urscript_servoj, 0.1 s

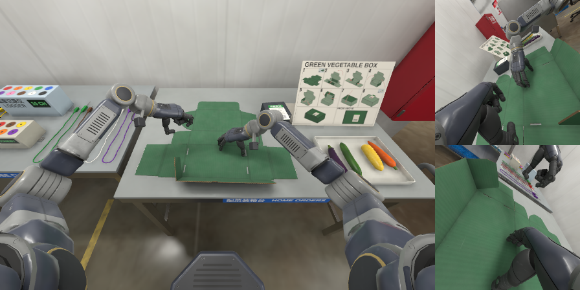R joints 30 57 -70 70 76 -65 -42, 557 -64 16, 1 1 -100, 34 94 1, 89, tips 15 -5 125, 21 97 126, 3 100 125, -12 100 122, -28 100 105. L joints 43 68 -68 72 98 -69 -49, 577 145 126, 7 -18 -98, -37 91 -19, 30, tips 16 -16 107, 16 -78 108, 6 -43 74, -10 -40 66, -21 -39 59. Torso joints 513. Base. Head 0 50. Camera 109 1 590, 64 0 -77, 0 -100 0
servoj([0.5225, 0.9951, -1.2164, 1.2190, 1.3306, -1.1411, -0.7389]) # right
rq_move(20) # right
set_thumb([0.015, -0.005, 0.125]) # right
set_index([0.021, 0.097, 0.126]) # right
set_middle([0.003, 0.100, 0.125]) # right
set_ring([-0.012, 0.100, 0.122]) # right
set_little([-0.028, 0.100, 0.105]) # right
servoj([0.7552, 1.1933, -1.1926, 1.2499, 1.7065, -1.2042, -0.8612]) # left
rq_move(176) # left
set_thumb([0.016, -0.016, 0.107]) # left
set_index([0.016, -0.078, 0.108]) # left
set_middle([0.006, -0.043, 0.074]) # left
set_ring([-0.010, -0.040, 0.066]) # left
set_little([-0.021, -0.039, 0.059]) # left
set_torso([0.513])
set_base([0.000, 0.000, 0.0000])
set_head([0.0005, 0.8714])

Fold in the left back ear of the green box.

servoj([0.5210, 0.9837, -1.2230, 1.2016, 1.3301, -1.1388, -0.7557]) # right
rq_move(25) # right
set_thumb([0.015, -0.003, 0.125]) # right
set_middle([0.004, 0.098, 0.126]) # right
servoj([0.7066, 1.2284, -1.1789, 1.1035, 1.7028, -1.1977, -0.9004]) # left
rq_move(183) # left
set_thumb([0.016, -0.017, 0.107]) # left
set_index([0.016, -0.077, 0.108]) # left
set_middle([0.006, -0.043, 0.073]) # left
set_little([-0.021, -0.039, 0.060]) # left
set_base([0.000, 0.000, 0.0001])
set_head([0.0000, 0.8694])
